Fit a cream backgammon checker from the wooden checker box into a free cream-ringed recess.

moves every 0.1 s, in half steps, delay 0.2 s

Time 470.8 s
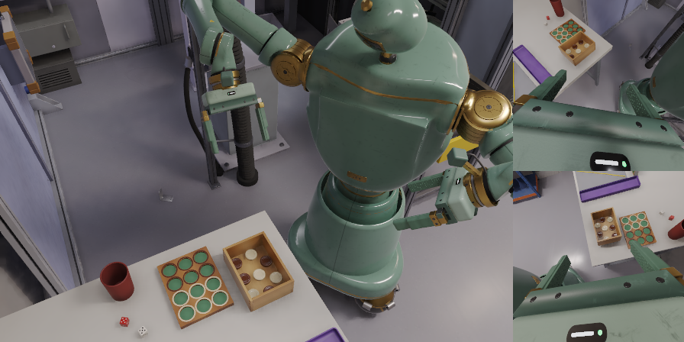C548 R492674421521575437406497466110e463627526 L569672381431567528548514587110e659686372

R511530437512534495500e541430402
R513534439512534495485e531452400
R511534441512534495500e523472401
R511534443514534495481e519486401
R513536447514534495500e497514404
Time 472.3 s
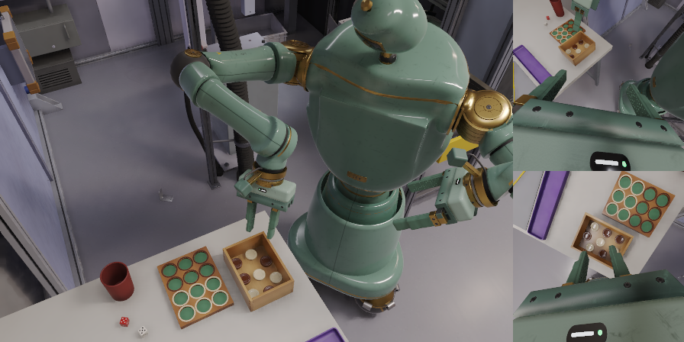C548 R499699384487593464411505546038e461652459 L569672381431566528548514587110e659686372

hold
R500500500500500500500
hold
R500498504 L498498502
R489494517 L484504501500494498500
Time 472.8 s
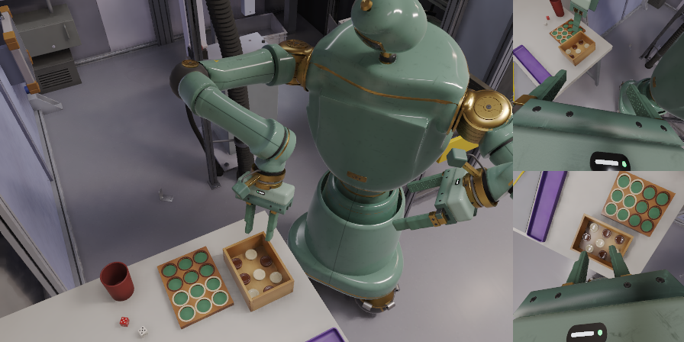C548 R498699384487592464411505546038e460653459 L569672381431566528548514587110e659686372

R472490530e484480537 L466512500502488496500
R450486547e477462563 L442520501504482494500
R437480561e472458584 L422526500504474494485
R432478570 L410532499504470492500
R432478572 L408536499504468492478
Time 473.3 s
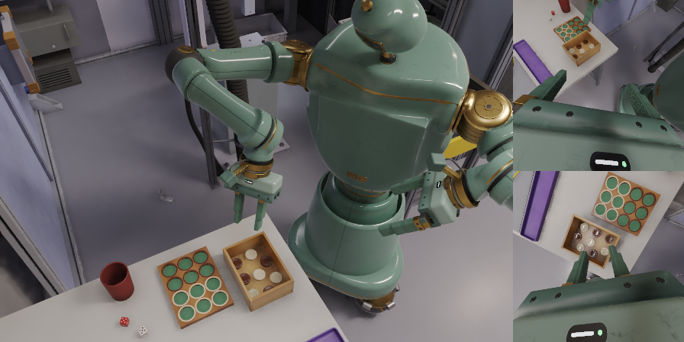C548 R489696394487592464411505546038e455647472 L557676381430569520536510593103e649687369

R430480572 L408540499504466492500
R430478570 L408542497503466490486
R432478570e487518587 L410544497503468490500
R433478568e492522579 L410546497504468492485
R445482555e497516564 L412550499504466492500
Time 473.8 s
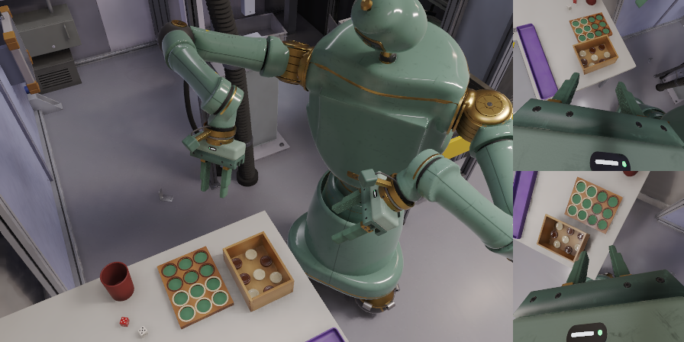C548 R470691412487592463411506545038e449648498 L532688380434575503508503600067e628687367

R462488540e500512544 L416554498502466492486
R479492523e499508522 L418556498502466492500e427486512
L422560498504468492500e435468511
L428558496504468492500e439462515
L436560497504470492500e439466519
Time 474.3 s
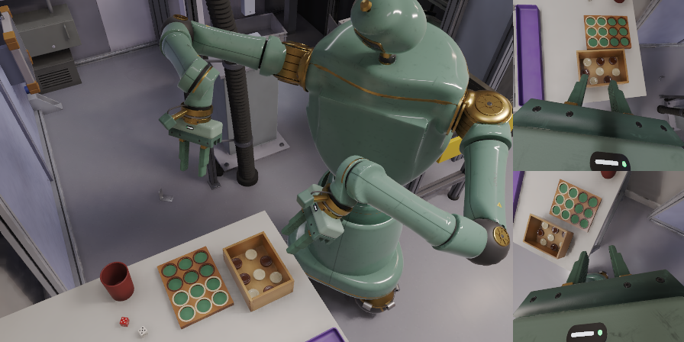C548 R461688421487592463411506545038e448651508 L509703379442581487479501598038e607684369

L450548499504476494500e449480519
L466534498502484496500e465492514
L484518499e480496509
L496506500500496500500e496498502
hold
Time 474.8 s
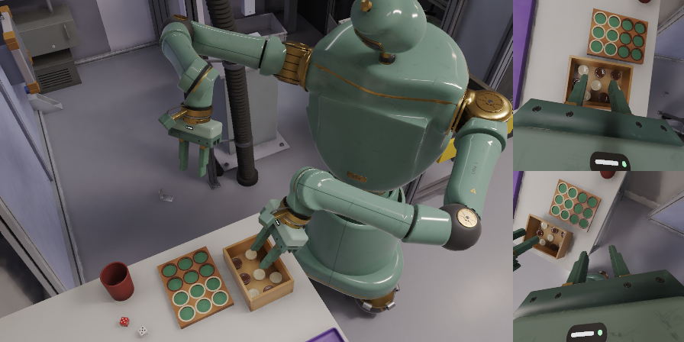C548 R461688421487592464411505545038e448651508 L497714379450584479461500592038e595679374

hold
L498514500
L498534504e502510502
L498552506e502514502
L498562504e502524504
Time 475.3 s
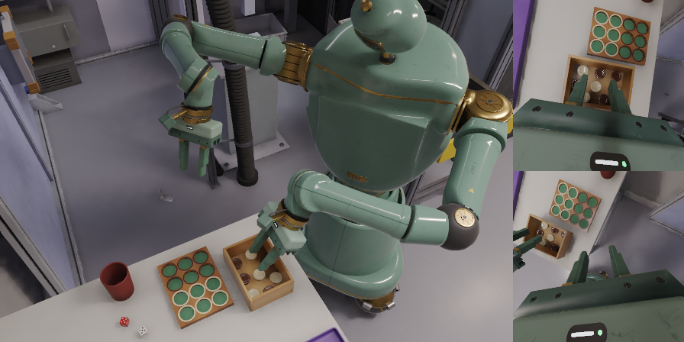C548 R461688421487592464411505545038e448651508 L497718379450584479461500592038e595681374

L500562504
L500552502
L500536502
L500522502e502506500
L502510500
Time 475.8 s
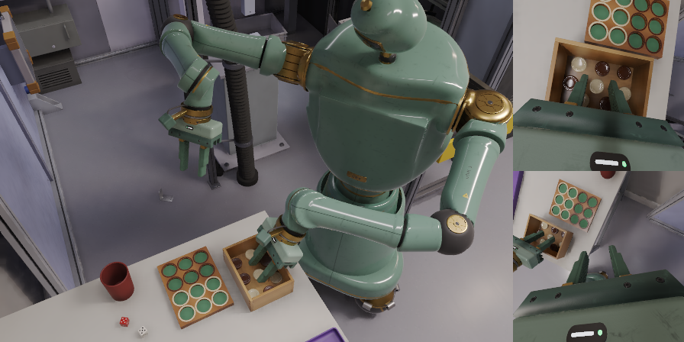C548 R461688421487592464411505545038e448651508 L496732380450584479460500592038e595687375

hold
hold
L502498502500500500485
hold
hold
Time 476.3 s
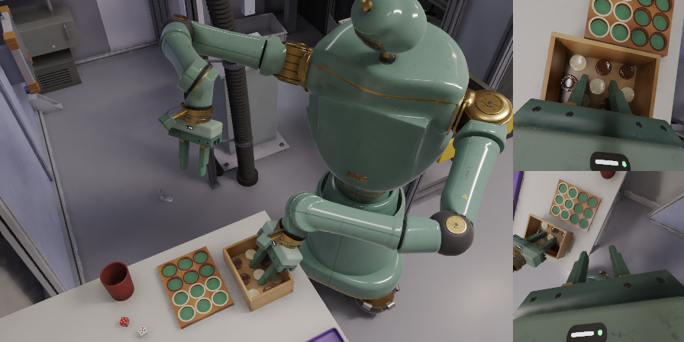C548 R461688421487592464411505545038e448651508 L496734380450584479461500592029e595687375

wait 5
L500498502
hold
hold
hold
L502480500
L500460500
L492438496
L482428491
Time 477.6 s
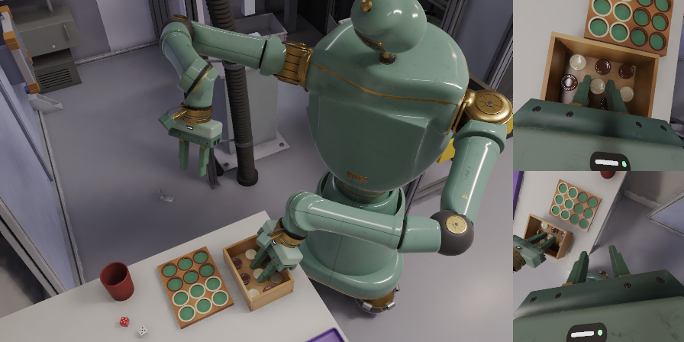C548 R461688421487592464411505545038e448651508 L496731380450584479460500592029e595685374

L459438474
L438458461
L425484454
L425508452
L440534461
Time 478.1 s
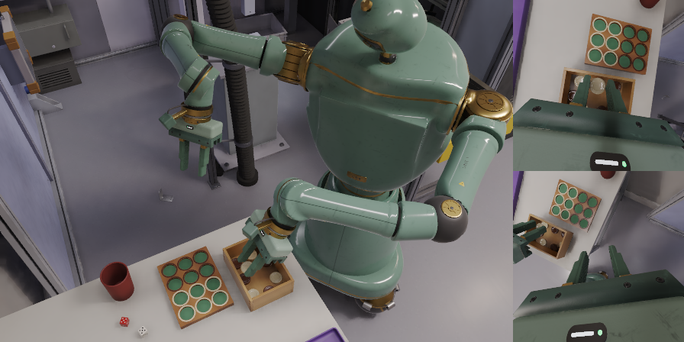C548 R461688421487592464411505546038e448651508 L486717373451585479461500592029e584676380

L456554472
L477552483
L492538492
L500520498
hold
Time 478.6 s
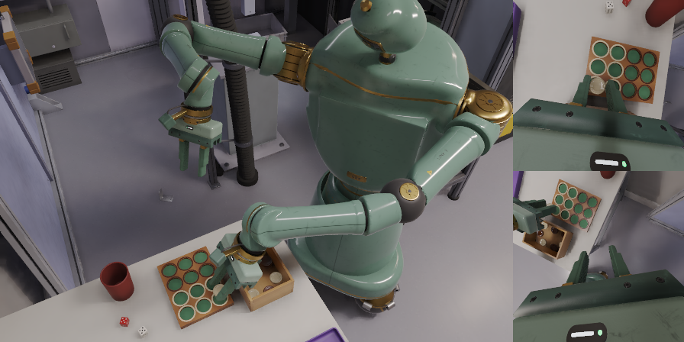C548 R461688421487592464411505545038e448651508 L474727365451584479461500592029e573681391

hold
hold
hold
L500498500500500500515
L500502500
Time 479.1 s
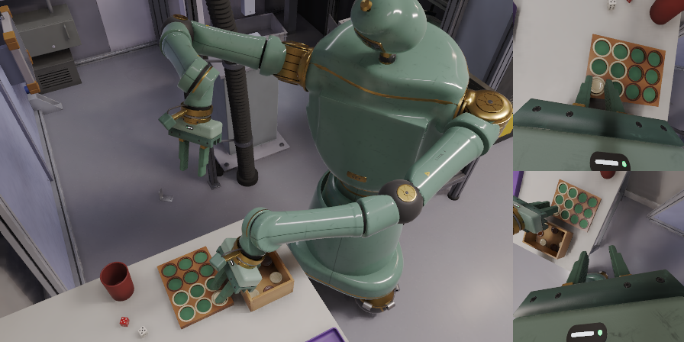C548 R461688421487592464411505545038e448651508 L474729365450584479461500592023e573681391

L500506502
L502508502
L500508500
L500508500
L500508502
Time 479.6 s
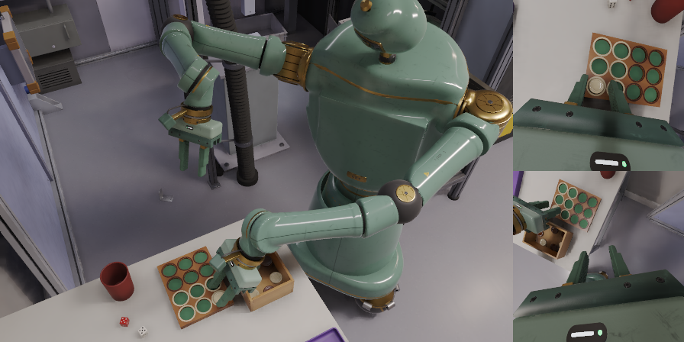C548 R461688421487592464411505545038e448651508 L474730365450584479461500592038e572682391

L500508502
L500506500
L502504502
L502504502
hold
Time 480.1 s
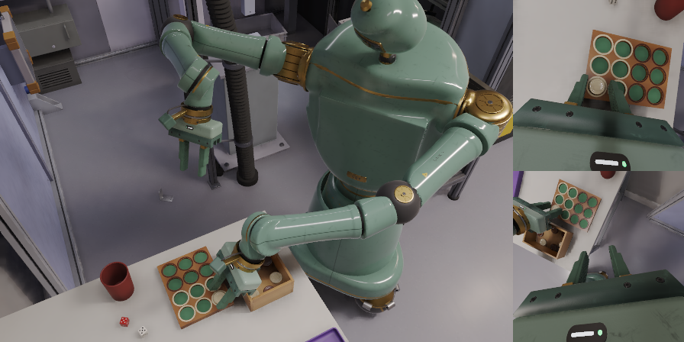C548 R461688421487592464411505545038e448651508 L473733365450584479461500592038e572683392

L500498500
hold
hold
L502498502
hold
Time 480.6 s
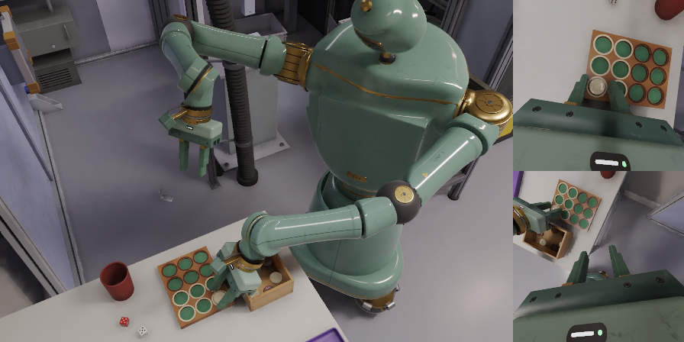C548 R461688421487592464411505545038e448651508 L473733365450584479461500592038e572683392

hold
L500502500
L500502500500500500485
hold
hold
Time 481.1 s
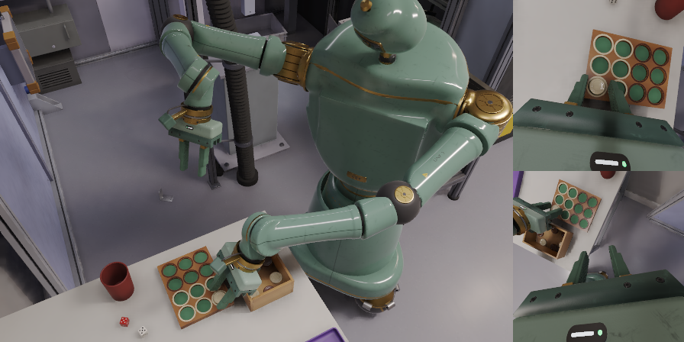C548 R461688421487592464411505545038e448651508 L473733365450584478461500592038e572683392

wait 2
L500498502
L500494502
L500492502
L502490500
hold
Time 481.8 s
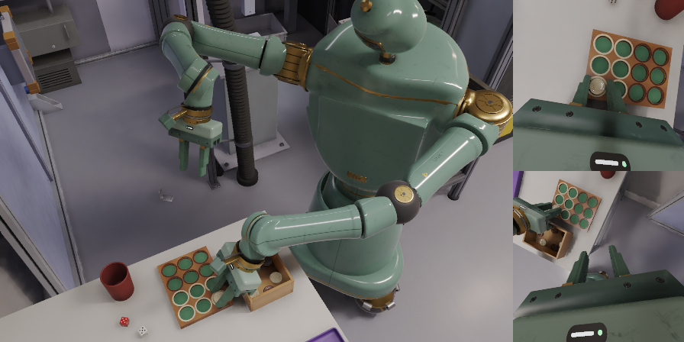C548 R461688421487592464411505545038e448651508 L473732365450584479461500592029e572683392

hold
hold
L500500502
L502504502
L502508500
L502510500
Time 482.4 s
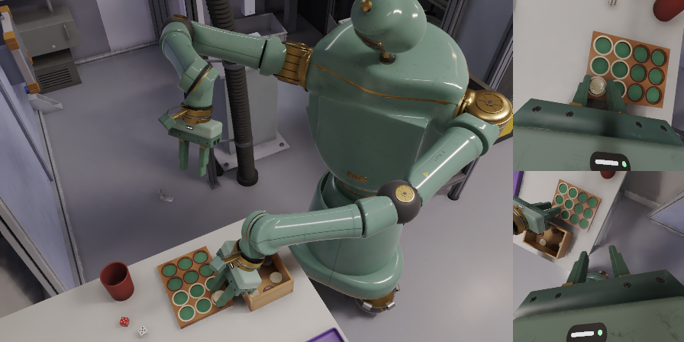C548 R461688421487592464411505545038e448651508 L473732365450584479461500592029e572683392

hold
hold
L500506500
hold
hold
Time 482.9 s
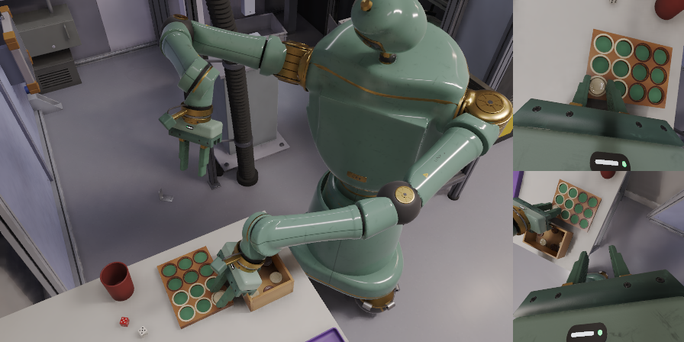C548 R461688421487592464411505545038e448651508 L474733365450584478461500592029e572683392

L500500500
hold
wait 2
L500500502500500500510
L500500502500500500507
hold
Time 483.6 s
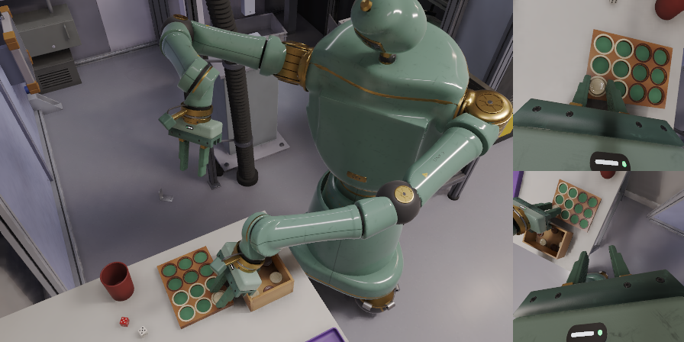C548 R461688421487592464411505545038e448651508 L473733365450584478461500592029e572683392

L502500500
hold
L502488500
L502470500
L506442504498498506500
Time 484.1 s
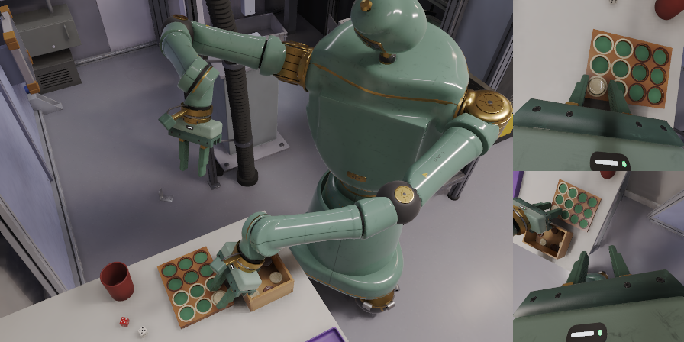C548 R461688421487592464411505545038e448651508 L474733365450584479461500592036e572683392

L512418507495496514540
L527410511491494518540
L541410518489494523540
L543424522491496520540
L537444520495496512533
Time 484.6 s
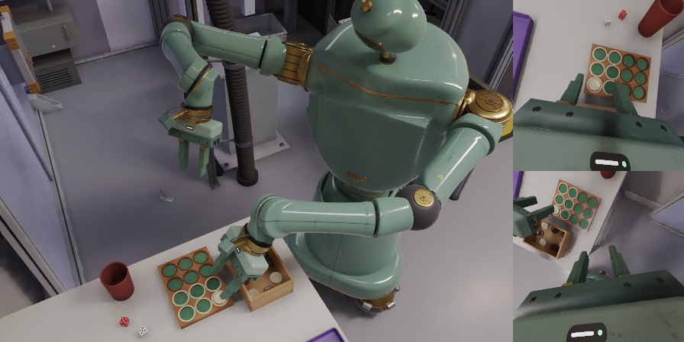C548 R461688421487592464411505545038e448651508 L478714367443577473457500590078e584676380

L523466513498498506500
hold
L502498500500500500500
hold
hold
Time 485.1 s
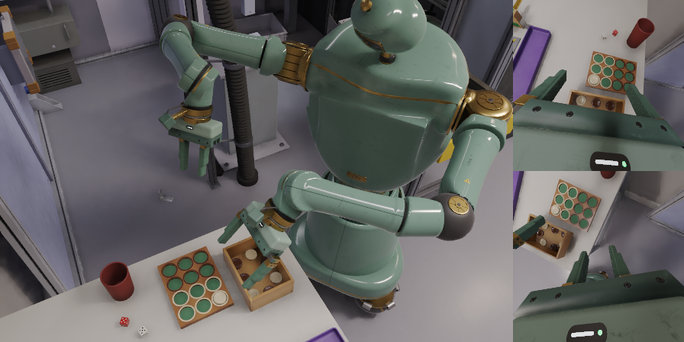C548 R461688421487592464411505545038e448651508 L484704370437571469456500590110e591674375

L500498502
hold
hold
hold
hold
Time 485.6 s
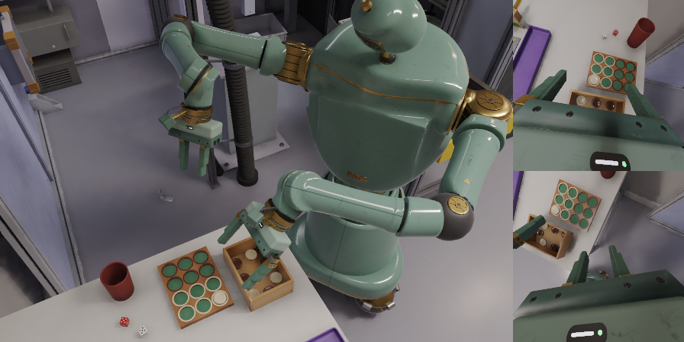C548 R461688421487592464411505545038e448651508 L484705370437571469455500590110e591674375

hold
hold
hold
hold
hold
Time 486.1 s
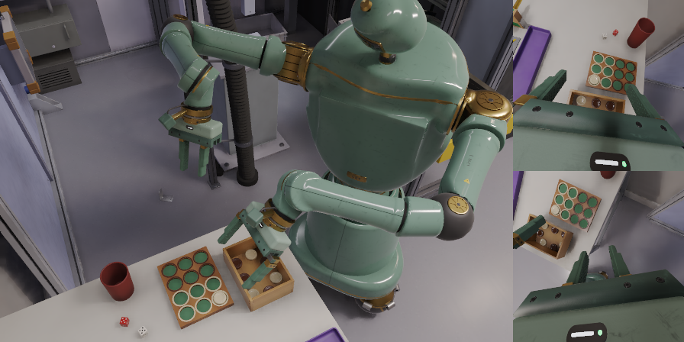C548 R461688421487592464411505545038e448651508 L484704370437571469455500590110e591674375

done
